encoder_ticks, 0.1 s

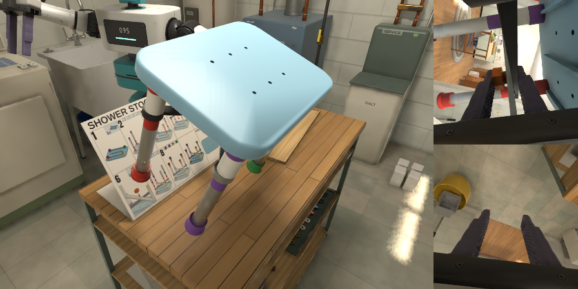R joints 115 38 -76 102 94 -103 63, 489 -158 368, 42 1 -91, -3 100 0, 54. L joints -7 65 31 82 123 -35 -125, 574 600 317, 98 -18 -2, 9 36 93, 35. Torso joints 320. Base. Camera 1104 804 618, -77 -33 -55, -39 92 0
3360,2481,1181,3208,3116,875,2765,54,1973,2793,2396,2985,3442,1645,627,35,320,0,0,2048

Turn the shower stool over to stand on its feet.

3360,2487,1182,3215,3117,875,2766,54,1966,2729,2435,3007,3408,1618,505,0,320,0,0,2048
